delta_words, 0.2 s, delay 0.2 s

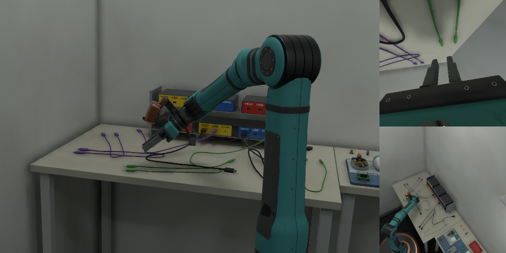R -127 488 1600, -77 64 -5, 7 0 -100, 20. Camera 565, 1 25 97, 100 -4 0

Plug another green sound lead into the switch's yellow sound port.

R left 25 down 25 near 2 tipaway 0
